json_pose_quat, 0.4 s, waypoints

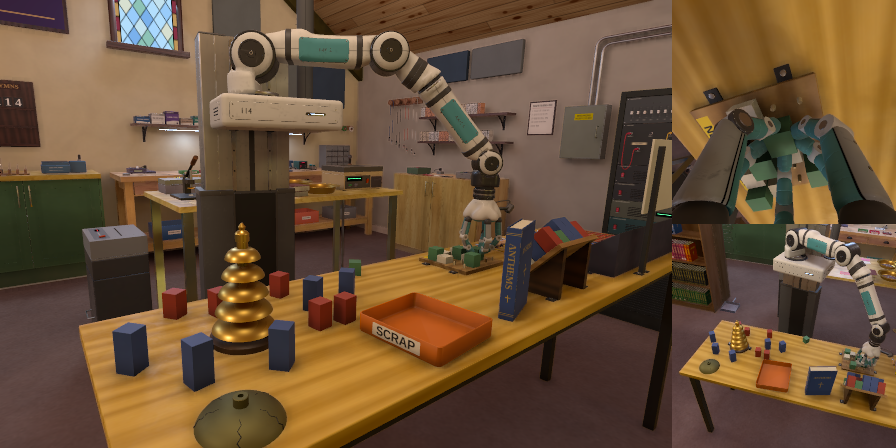R 314 595 762, -1 0 -100, 51 -86 -1, 27, tips 0 -20 145, 18 0 144, 14 12 144, -14 21 146, -26 -7 146. Camera 1189 -279 1055, -89 41 -19, 42 91 2
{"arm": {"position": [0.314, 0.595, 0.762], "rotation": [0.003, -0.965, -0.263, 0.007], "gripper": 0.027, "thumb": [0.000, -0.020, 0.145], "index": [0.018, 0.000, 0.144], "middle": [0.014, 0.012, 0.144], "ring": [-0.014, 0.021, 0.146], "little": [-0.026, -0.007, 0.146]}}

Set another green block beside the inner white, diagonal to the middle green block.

{"arm": {"position": [0.314, 0.596, 0.763], "rotation": [0.003, -0.965, -0.263, 0.005], "gripper": 0.031, "thumb": [0.000, -0.024, 0.145], "index": [0.021, -0.001, 0.143], "middle": [0.016, 0.015, 0.144], "ring": [-0.016, 0.022, 0.144], "little": [-0.028, -0.008, 0.145]}}
